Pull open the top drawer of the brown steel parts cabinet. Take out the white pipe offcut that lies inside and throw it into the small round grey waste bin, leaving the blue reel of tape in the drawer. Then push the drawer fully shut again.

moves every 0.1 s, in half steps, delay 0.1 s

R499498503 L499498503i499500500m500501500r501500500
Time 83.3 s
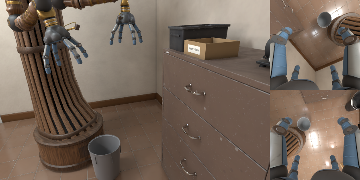C521 R413551479524597501436517425195t500390679i609500679m500609679r391500679e322501548 L485538563499600496412497453195t500610679i610500679m500390679r390500679e382471570

R505494496501500497500t500506500i494500500m500494500r506500500 L503498497497498499500t500494500i494500500m500506500r506500500
R514490483501498493500t500512500i489500500m500489500r511500500 L507496486496496500500t500488500i488500500m500512500r512500500
R529484466502496488500t500511500i489500500m500489500r511500500 L512492473491494499500t500489500i489500500m500512500r512500500
R540478452502496484500t500508500i489500500m500489500r511500500 L520488456487490499500t500492500i489500500m500511500r511500500
R547472443502496480500t500505500i489500500m500489500r511500500 L528484438482486499500t500494500i489500500m500511500r511500500
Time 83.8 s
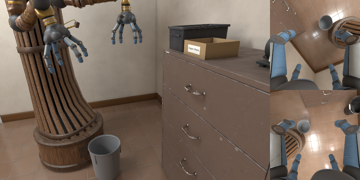C521 R418548473530595503438522424175t500402679i598500679m500598679r402500679e325502546 L488537557499600491414495450175t500598679i597500679m500403679r403500679e384469568

R553470436503496477500t500505500i489500500m500489500r511500500 L535480424478482499500t500495500i489500500m500511500r511500500
R559470435503494477500t500506500i489500500m500489500r511500500 L536478417475480498500t500494500i489500500m500511500r511500500
R564474440501494478500t500507500i489500500m500489500r511500500 L538478416475480498500t500493500i489500500m500511500r511500500
R567480443502496480500t500508500i489500500m500489500r511500500 L538478416475480498500t500492500i489500500m500510500r510500500
R574484449502496480500t500508500i489500500m500489500r511500500 L537476414472478497500t500491500i496500500m500504500r504500500
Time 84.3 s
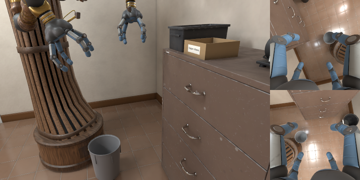C521 R435541455549587508448536422148t500412679i581500679m500581679r419500679e339501533 L498531534503596470424483437148t500587679i580500679m500420679r420500679e391459558

R578488453502496480500t500509500i489500500m500489500r511500500 L535478415472478497500t500491500i496500500m500504500r504500500e520458472
R580494459502496480500t500509500i489500500m500489500r511500500 L536478417473480498500t500495500i499500500m500501500r501500500
R584498462501496482500t500509500i488500500m500488500r512500500 L537478414475480498500t500496500i487500499m500513499r513500499
R585502466499498483500t500509500i488500500m500488500r512500500 L537478414474480496500t500501500i499500500m500501500r501500500
R587504469499498483500t500510500i488500500m500488500r512500500 L537478414472478497500t500499500i498500500m500502500r502500500
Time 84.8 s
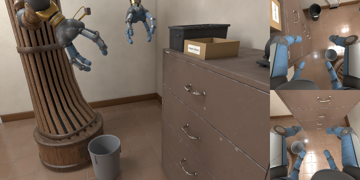C521 R459539442563577513459547422117t500426679i564500679m500564679r436500679e353497519 L509525509512586450437468429128t500577679i570500679m500430679r429500679e397449551

R586506472502498484500t500511500i487500500m500487500r513500500 L535478415472478497500t500497499i505500500m500495500r495500500
R587506474502498484500t500512500i487500500m500487500r513500500 L535478415474480496500t500497500
R587508476500498485500t500513500i487500500m500487500r513500500 L535480415475480498500t500498500
R587508476501498487500t500513499i487500499m500487499r513500499 L534480418475480498500e527476491
R587508476501498487500t500513499i487500499m500487499r513500499 L532480423477480497500e527480491
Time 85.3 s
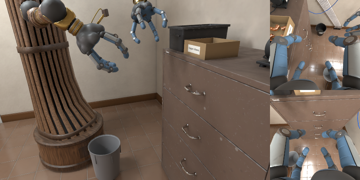C521 R484541433573566517469554422080t500445679i544500679m500544679r455500679e368489507 L520520483524572435451451428130t500575679i574500679m500426679r426500679e403442548

R580506479501498487500t500513500i494500500m500494500r506500500 L524484440481484497500e523488497
R567506484500498489500t500512500i495500500m500495500r505500500 L515488459486490497500
R549504488499498492500t500511500 L509492475490494498500
R533502495499500494500t500505498i488500496m500488496r512500496 L504494485493494499500
R515500500t500501500i499500500m500499500r501500500 L501494493
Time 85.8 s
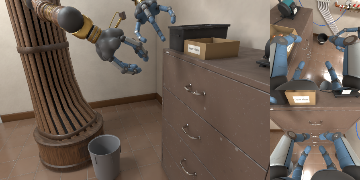C521 R503543426579558520478558422050t500464679i534500679m500534679r466500679e383476493 L526516469533563429458442430130t500575679i574500679m500426679r426500679e407438546

R504498505t500504499i495500498m500495498r504500498
Rt500512496i488500494m500488494r512500494
Rt500499500i502500500m500502500r499500500
Rt500497502i508500503m500508503r493500503
hold
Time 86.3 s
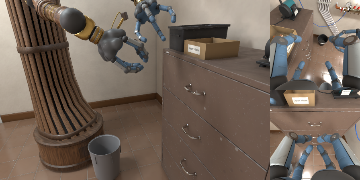C521 R504543426580557520478558422037t500469677i526500675m500526675r474500675e385474492 L526516468533562429459441430130t500575679i574500679m500426679r426500679e407438546

Ri505500502m500505502
R496494506 L498496505
hold
hold
L500498504
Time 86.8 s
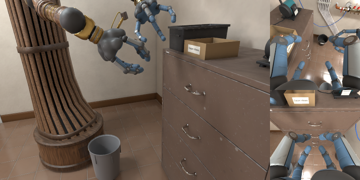C521 R504543427580557520477558422047t500466679i533500678m500533678r467500679e384475492 L526516468533562429459441430130t500575679i574500679m500426679r426500679e407438546

hold
hold
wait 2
Re506500493 L497496503e508504499
Le508508499
hold
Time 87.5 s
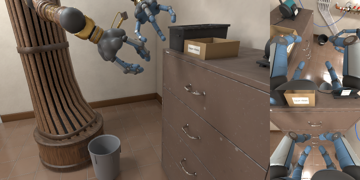C521 R504543427579557520477558422047t500466679i533500678m500533678r467500679e384475492 L526516469533562429459442430130t500575679i574500679m500426679r426500679e407438546

Re506504493 Le508504499
R500494504e504512494 Le507508497
Re505516496 Le507510495
Re505514496 Le507508495
Re505516496 Le507510495
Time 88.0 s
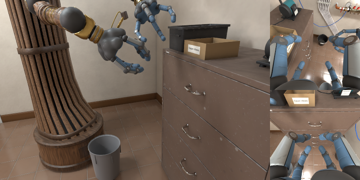C521 R504543427579557520477558422047t500466679i533500678m500533678r467500679e383480494 L526516468533562429459441430130t500575679i574500679m500426679r426500679e405440545

Re504518494 Le507512495
Re504520494 Le505514496
Re505522496 Le505514496
Re505524496 L499496503e504514494
Re507526495 Le504516494
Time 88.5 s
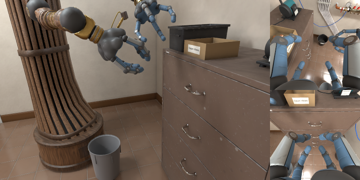C521 R504543427579557520477558422047t500466679i533500678m500533678r467500679e383488495 L526516468533562429459441430130t500575679i574500679m500426679r426500679e404444543

Re507528495 Le504518494
Re507530495 Le504518494
Re506530493 Le504518494
Re506530493 Le504518494
Re508530492 Le506518493
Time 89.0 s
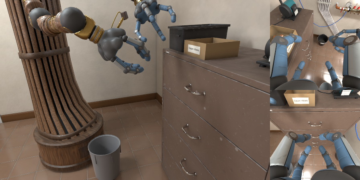C521 R504543427579557520477558422047t500466679i533500678m500533678r467500679e383499496 L526515468534562429459442430130t500575679i574500679m500426679r426500679e402449541

R499496503e508532492 Le506518493
Re508532492 Le504520494
Re508532492 Le504520494
Re509530492 Le504520494
Re509530492 Le505520496
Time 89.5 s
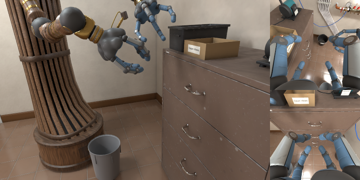C521 R504543427579557519477558422047t500466679i533500678m500533678r467500679e383509496 L526515469534562429459441430130t500575679i574500679m500426679r426500679e401454539

Re509530492 Le507520495
Re509530492 Le507520495
Re509530492 Le505520496
Re510528489 Le505520496
Re510528489 Le507520495
